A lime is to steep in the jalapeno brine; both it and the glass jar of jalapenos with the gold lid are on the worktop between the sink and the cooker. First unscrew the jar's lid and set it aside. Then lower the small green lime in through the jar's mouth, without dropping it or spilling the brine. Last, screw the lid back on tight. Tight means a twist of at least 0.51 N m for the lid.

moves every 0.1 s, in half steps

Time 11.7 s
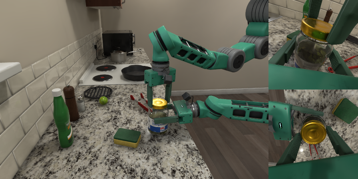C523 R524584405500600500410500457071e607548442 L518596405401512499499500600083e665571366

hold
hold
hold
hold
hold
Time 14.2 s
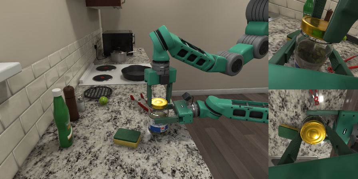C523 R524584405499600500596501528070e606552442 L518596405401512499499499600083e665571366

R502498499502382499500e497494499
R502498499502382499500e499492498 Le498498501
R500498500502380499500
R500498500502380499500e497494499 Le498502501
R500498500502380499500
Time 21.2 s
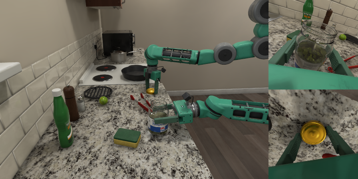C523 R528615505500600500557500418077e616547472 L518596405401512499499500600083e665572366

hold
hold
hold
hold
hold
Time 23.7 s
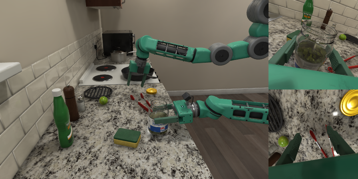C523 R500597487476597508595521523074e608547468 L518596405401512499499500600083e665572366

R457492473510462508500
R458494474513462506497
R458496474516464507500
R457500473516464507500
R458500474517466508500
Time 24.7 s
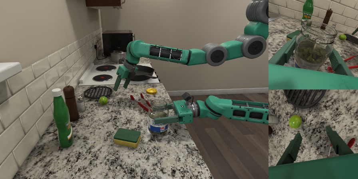C523 R478596474460591513560515579071e598546463 L518596405401512499499500600083e666572366

R457500473519464507500
R457500473519464507500
R458500474516466507500
R464500476515470505500
R470500479513474506500
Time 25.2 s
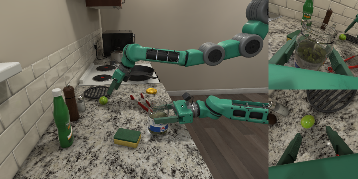C523 R468597467452587513534504594071e594545460 L518596405401512499499500600083e665572366

R475498483510480505500
R484502489507486503500
R486498492506490501500
R493500497503494501500
hold
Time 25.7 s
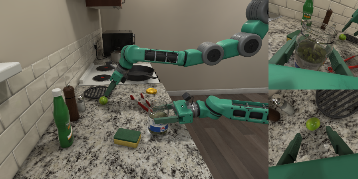C523 R465597465449585513524500597071e592544460 L518596405401512499499500600083e665572366

hold
R499502498500504504500
R498504497504508510503
R499508494506514513503
R497508495508518516500
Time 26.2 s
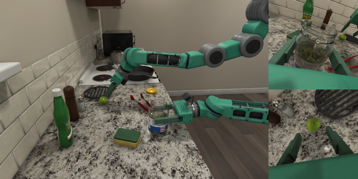C523 R464598465444581518530499595071e594546458 L518596405401512499499500600083e665572366

R496512493508522521500
R497514492509526522500
R499514491509524522500
R497512492509522522500
R492518498509518518500
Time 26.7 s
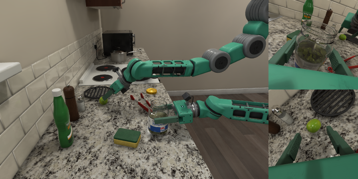C523 R464601463436568536549500587074e598552454 L518596405401512499499500600083e665572366

R483524506506514513500
R472528515
R468532520502502503500
R469532522
R471530518500500500500
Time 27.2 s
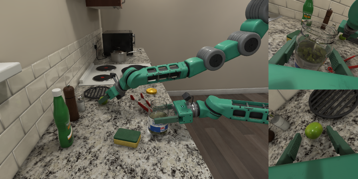C523 R457608467435564541553500585074e591549453 L518596405401512499499500600083e666572366

R478520514
R485514510
hold
hold
R500500500
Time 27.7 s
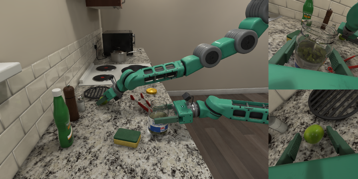C523 R454611468435564540553500585074e586545453 L518596405401512499499500600083e665572366

R500500500500500500473
hold
R500500500
hold
hold
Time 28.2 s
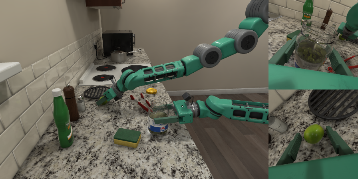C523 R454611468435564540553500585069e586545453 L518596405401512499499500600083e665572366

hold
hold
hold
hold
hold
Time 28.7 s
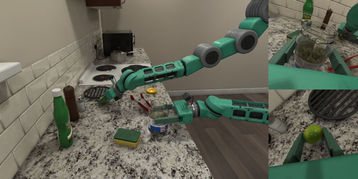C523 R454611468435564540553500585051e586545453 L518596405401512499499500600083e665572366

hold
hold
R500500500500500500496
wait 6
R502480499503498498500
R507460496505494497500
R513434490508490495500
R523422484510488489500
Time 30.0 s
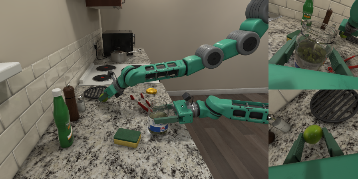C523 R456604467435565540549496587050e590547454 L518596405401512499499500600083e665572366

R541418463506484482500
R558424445503480475500
R574436430501478471500
R577444426500480469500
R580444424497480469500
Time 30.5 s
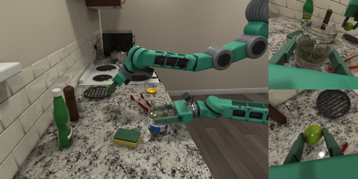C523 R471587454442575532533486593050e599548452 L518596405401512499499500600083e665572366

R582444423496480467500
R585450424495478465500
R587458420495478465500
R590468418493476466500
R593478414492476468500
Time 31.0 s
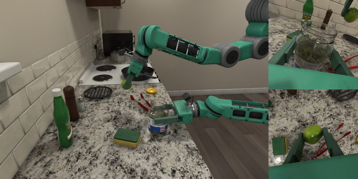C523 R492575434460590519510484598050e605544448 L518596405401512499499500600083e665572366

R594488413489476467500
R594496413487476468500
R592502417488476470500
R585502424489478471500
R570502435490482476500
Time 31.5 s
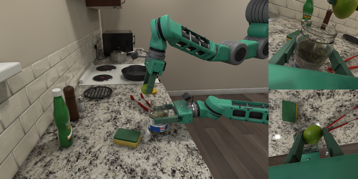C523 R514574414481598504486493599050e610540445 L518596405401512499499500600083e665572366

R559502447490484480500
R544502461493488485500
R529500475496492490500
R513500487
hold
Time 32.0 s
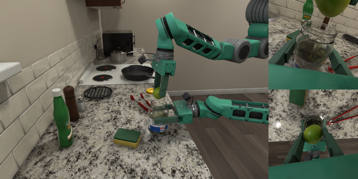C523 R524574405491600498477500597050e612538444 L518596405401512499499500600083e665572366

hold
hold
hold
hold
hold
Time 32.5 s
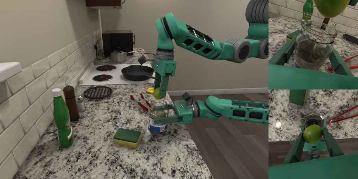C523 R524574405491600498477500597050e612538444 L518596405401512499499500600083e665572366

hold
R500510500
R500522500
R502530499
R500530500
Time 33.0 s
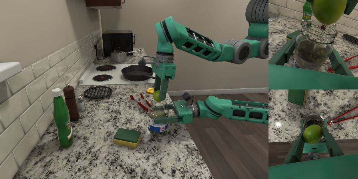C523 R524577405491600498477500597050e612540444 L518596405401512499499500600083e665572366

R500528500
R500526500
R500516500
R500510500500500500510
R500504500500500500509
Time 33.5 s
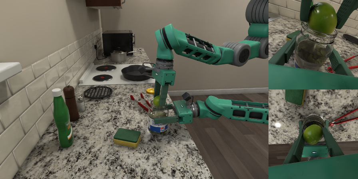C523 R524583405491600498477500597050e613542445 L518596405401512499499500600083e665572366

hold
hold
hold
hold
hold
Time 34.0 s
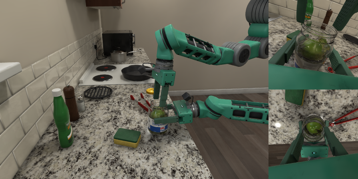C523 R524583405491600498477500597059e613542445 L518596405401512499499500600083e665572366

hold
hold
hold
hold
hold
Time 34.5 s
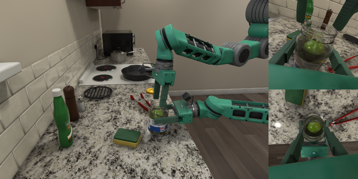C523 R524583405491600498477500597059e613542445 L518596405401512499499500600083e665572366

hold
hold
hold
hold
hold
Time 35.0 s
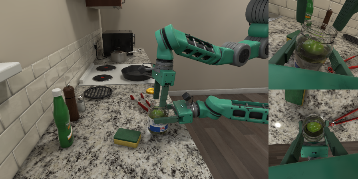C523 R524583405491600498477500597059e613542445 L518596405401512499499500600083e665572366

hold
hold
hold
hold
hold
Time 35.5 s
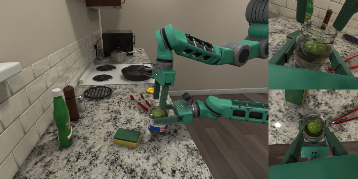C523 R524583405491600498477500597059e613542445 L518596405401512499499500600083e665572366

hold
hold
hold
hold
hold
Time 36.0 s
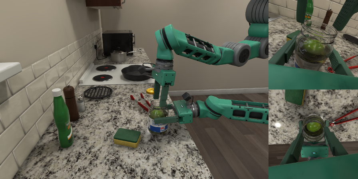C523 R524583405491600498477500597059e613542445 L518596405401512499499500600083e665572366

hold
hold
hold
hold
hold
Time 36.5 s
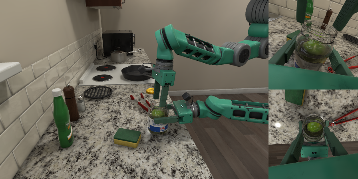C523 R524583405491600498477500597059e613542445 L518596405401512499499500600083e665572366

hold
hold
hold
hold
hold
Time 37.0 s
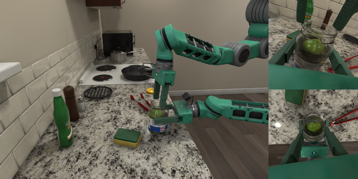C523 R524583405491600498477500597059e613542445 L518596405401512499499500600083e665572366

hold
hold
hold
hold
hold
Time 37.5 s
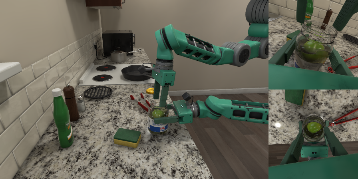C523 R524583405491600498477500597059e613542445 L518596405401512499499500600083e665572366

hold
hold
hold
hold
hold
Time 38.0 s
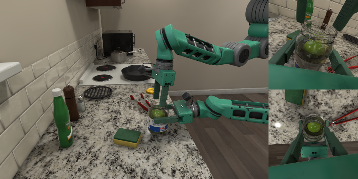C523 R524583405491600498477500597059e613542445 L518596405401512499499500600083e665572366

hold
hold
hold
hold
hold
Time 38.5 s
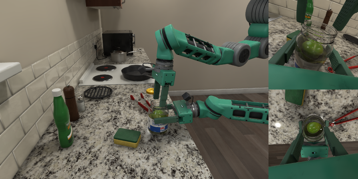C523 R524583405491600498477500597059e613542445 L518596405401512499499500600083e665572366

R500492500500506500500
R500482500499514498500
R499472503497522499500
R500472512497528499503
R502480527497534499500
